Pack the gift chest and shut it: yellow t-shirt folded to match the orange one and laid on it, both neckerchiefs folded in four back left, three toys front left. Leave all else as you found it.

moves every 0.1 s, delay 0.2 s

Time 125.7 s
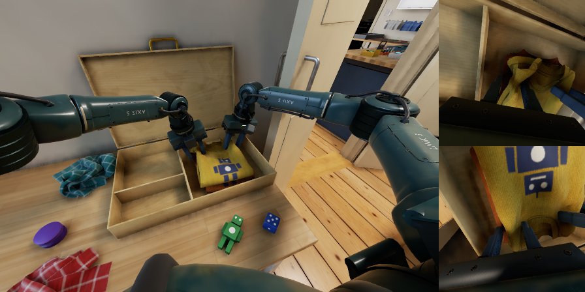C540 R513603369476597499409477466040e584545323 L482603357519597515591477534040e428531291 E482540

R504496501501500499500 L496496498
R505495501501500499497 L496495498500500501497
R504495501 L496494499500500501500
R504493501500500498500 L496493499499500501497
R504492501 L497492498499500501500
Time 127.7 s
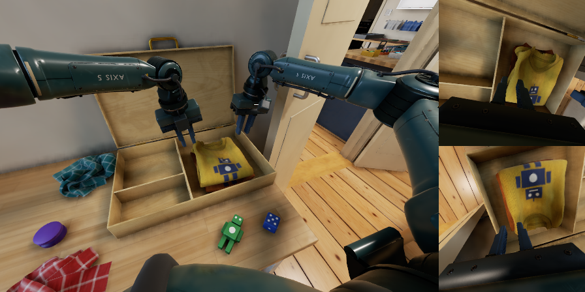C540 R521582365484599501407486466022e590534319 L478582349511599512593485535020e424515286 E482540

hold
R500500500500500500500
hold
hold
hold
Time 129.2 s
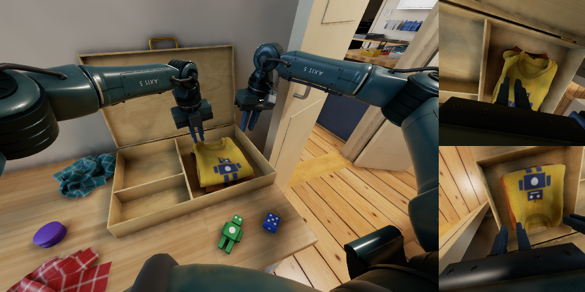C540 R524577363485599502407486466019e592533318 L486588359510599506593489536012e441525292 E482540

R504495497 L504511508
R503497496 L502511505
R502498496499505500500 L501511503
R501499496499510499503 L501512503
R501499496499513499500 L501510503
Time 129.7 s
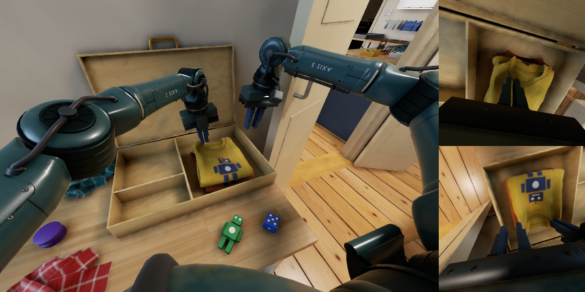C540 R527574362485599502407486466019e595532316 L489594364510599503593489536006e454535293 E482540

R501499495499513499500 L500509502
R501498494499513499500 L497506501
R501498494499513499500e502495498 L495505499
R501499494499513499500e503494497 L492504499
R501499493499512499500 L489503498
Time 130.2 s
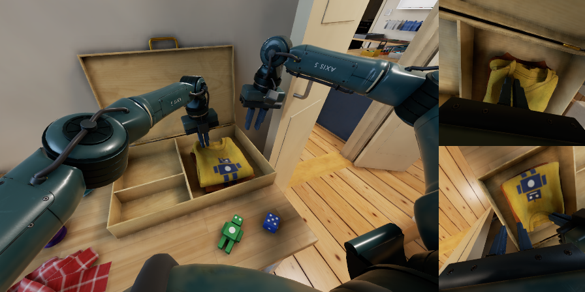C540 R527574359486599503402487486022e596532316 L489599365510599504593489536006e457539293 E482540

R501499493499512499500 L488503497
R500499493499513499500 L488502497
R501499493499513499500 L489502496
R501499492499513499503 L489502496
R501499492499513499500 L489503497
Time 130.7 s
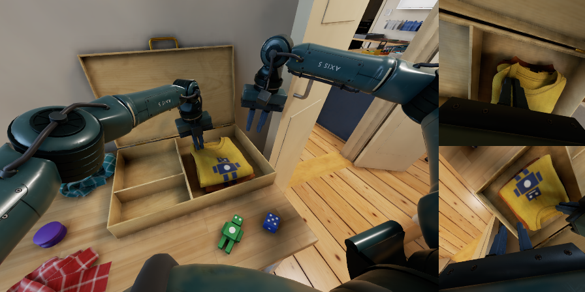C540 R528573355489599504401489510022e597530314 L484601364510599504593489536006e448537293 E482540

R500499492498512499500 L490503497
R500499493498512499500 L490502497
R500499493499512500500 L491501497
R500499492499513500500 L492501498
R500499492499513499500 L493501498
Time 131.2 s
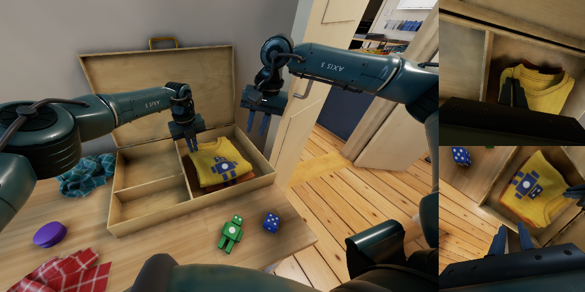C540 R528573351492600504406491533025e598529314 L478602362510599504593489536006e440535293 E482540

R500499493499513499500 L495497498
R500500493499512499500 L497492498
R501500493499513499500 L499487497
R501500493499513499503 L500483496
R500499493499513499500 L500480496
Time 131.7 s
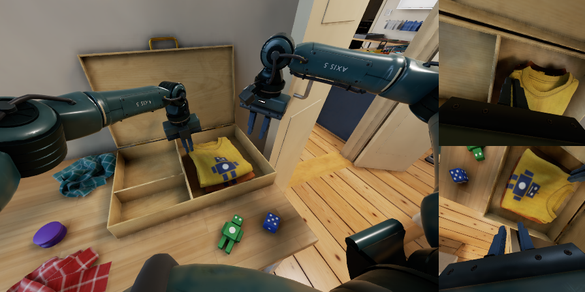C540 R528572347494600504416492554025e599529313 L475600361510599504593489536006e436533293 E482540

R500499494499512499500 L499480494500500500505
R500500494499512499500 L497481491500500502500
R500500494499513499500e500495499 L496481487500500503505
R500499495499513499500 L496480481501500503500
R500499496499513499500 L494479476501500503505
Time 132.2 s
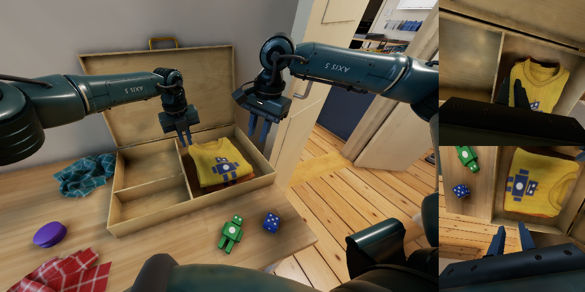C540 R528572344496600503431495572028e599528313 L474591358509600504593490536011e432526291 E482540

R500500496498512499500 L493479473501500503500
R500500496499512499500 L494480473501500503505
R500500497499513499500 L494482474501500503500
R500500498499513499503 L495485476500500504504e491478486
R500500499499513499500 L496489482500499504500
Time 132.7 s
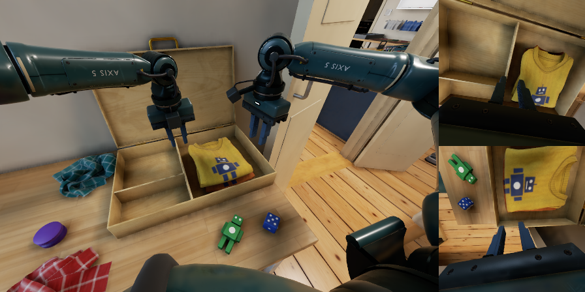C540 R528572342499600502450498587028e598527313 L471580346503600507593495536026e422513284 E482540

R500500499499512500500 L497493488500499503500
R500500500499507500500 L498497494500500502500
hold
hold
R500500499500500500500 L500500500
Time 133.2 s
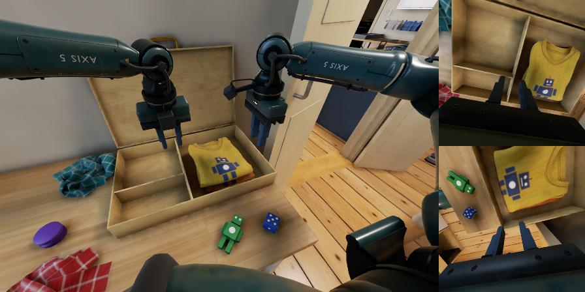C540 R528572341500600500469500595031e598526313 L469575337497600508593499536030e419506280 E482540

hold
R500500500
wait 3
B500501500
B499504500
B497508500
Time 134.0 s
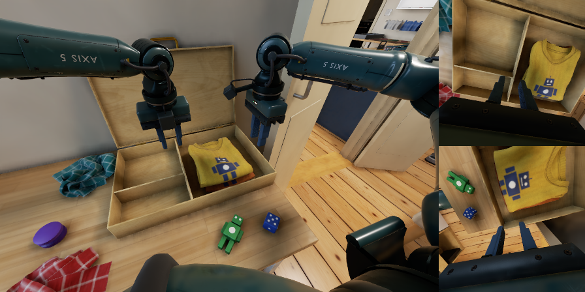C540 R528572341500600500469500595031e598526313 L469575337497600508593500536030e419506280 E482540

B496513500
B495517500
B494521500
B493524501
B492527501
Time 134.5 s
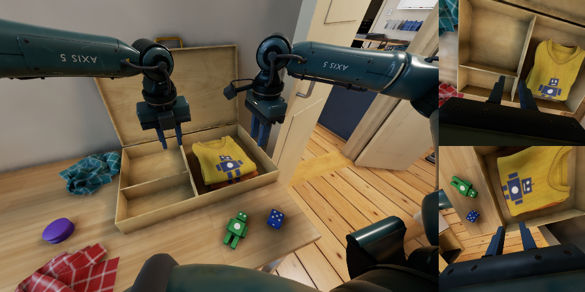C540 R528572341500600500469500595031e597526313 L469575337497600508593500536030e419506280 E482540

B491530501
B490533500
B489536500
B488537500
B488538501
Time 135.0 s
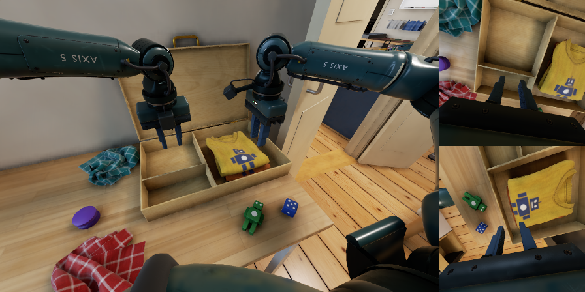C540 R528572341500600500469500595031e597526313 L469575337497600508593500536030e419506280 E482540

B488539501
B488539501
B489539500
B489538500
B489537500
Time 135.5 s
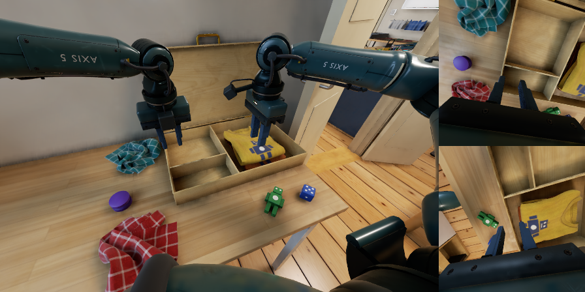C540 R528572341500600500469500595031e598526313 L469575337497600508593500536030e419506280 E482540

B489534501
B490532501
B491530501
B492527500
B493524500
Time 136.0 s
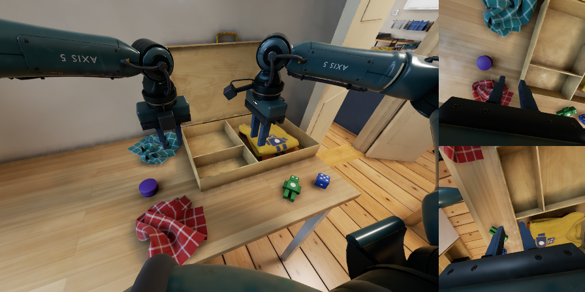C540 R528572341500600500469500595031e598526313 L469575337497600508593500536030e419506280 E482540

B494520500
B495516500
B496512500
B498508500
hold
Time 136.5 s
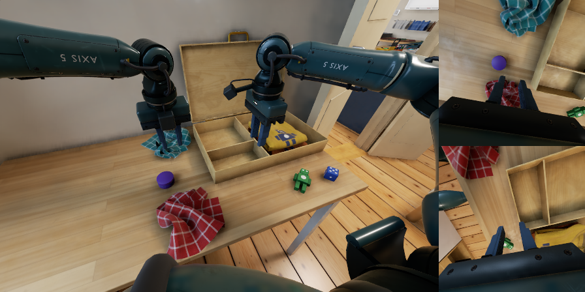C540 R528572341500600500469500595031e598526313 L469575337497600508593500536030e419506280 E482540

hold
hold
hold
hold
E507501
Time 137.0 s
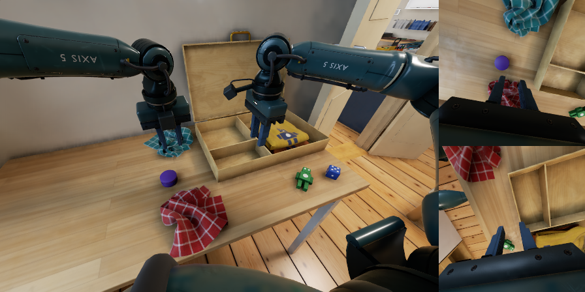C540 R528572341500600500469500595031e598526313 L469575337497600508593500536030e419506280 E482540

E529503
E557505
E578507
E579507
E558505
hold
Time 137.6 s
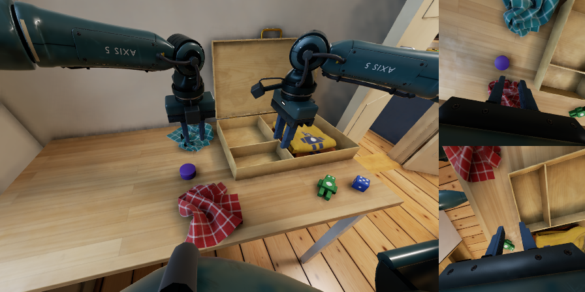C541 R548572334500600500487500599031e611526295 L489574341499600508598500518030e430505294 E492541

hold
hold
hold
hold
hold
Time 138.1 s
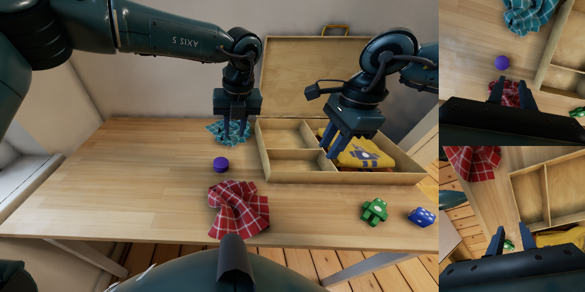C542 R568571323500600500507500600031e622526271 L512574342500600509600500498030e444505307 E504542

R499500499500507500500 L499500498
R497501498500515500500 L497501495499501500500
R494502495500518500500 L494501491
R491502493500518500500 L492502488499501500500
R488503492500518500500 L489502484499501500500
R487504491500518500500 L487502480498501500500
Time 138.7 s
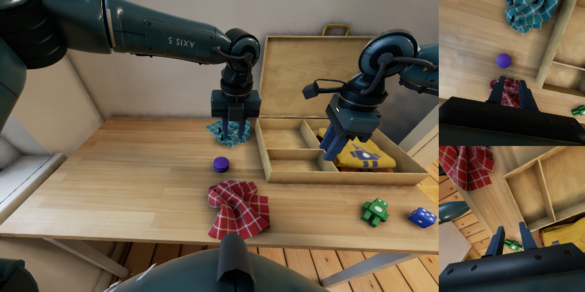C542 R567572321500600500527500596031e622526271 L511574339500600508600500497030e443505307 E504542

R485505489500517500500 L485502478
R483504487500518500500 L484503475498500500500
R482504487500518500500 L483504474
R482505487500518500500e494495506 L483504474498501500500
R482506487500518500500e494494506 L483504473
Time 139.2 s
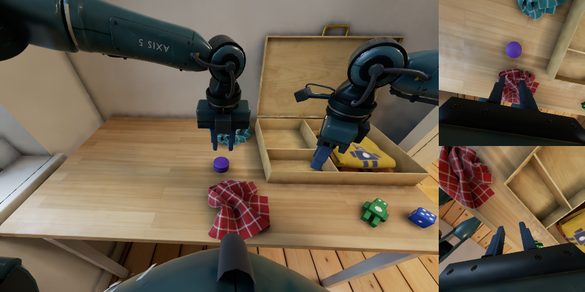C542 R559574316500600500557500582031e621525273 L503576328501600505600500496030e434502304 E504542

R482505487500518500500e493495507 L483503473499501501500
R483505487500518500500e493496507 L483503474499501501500
R483504487500518500500e492494507 L483503475498501500500
R484504488500517500500 L485503477498501500500
R486504489500518500500 L486503479
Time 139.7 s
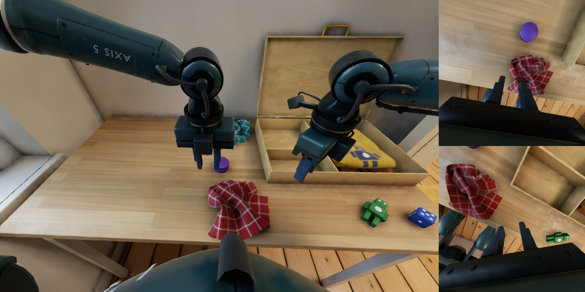C542 R549577309500600500580500559031e618522276 L494577314500600504600500494030e424500301 E504542

R489504491500518500500 L489502482499501500500
R490503493500518500500 L491502485498501500500
R493502495500518500500 L494501490
R496501497499516500500 L496501494
R498500499500510500500 L498500497499501500500
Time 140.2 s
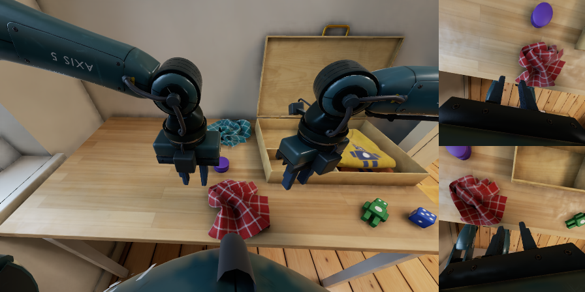C542 R543579304500600501595500530031e614520280 L488579304500600501600500493030e417499297 E504542

R499500500500504500500
hold
hold
R499503501500495500500 L498500501500503500500
R497506503500490500500 L494500503500507500500
